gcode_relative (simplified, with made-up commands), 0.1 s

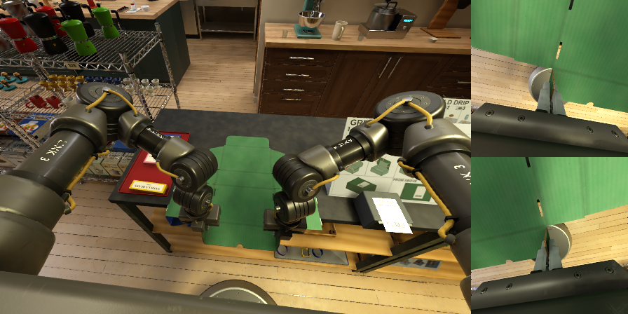R 334 -107 43, 1 0 -100, 1 -100 0, 2. L 332 128 42, 1 -1 -100, 1 -100 1, 2. Base. Camera 117 8 655, 65 6 -76, 10 -100 0

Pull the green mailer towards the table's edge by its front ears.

T1 G91 G1 X0.0 Y0.0 Z0.0 A0.0 B0.0 C0.0 S0.0
T2 G91 G1 X0.0 Y0.0 Z0.0 A0.0 B0.0 C0.0 S0.0
M100 (base) 0.8 0.0 0.0
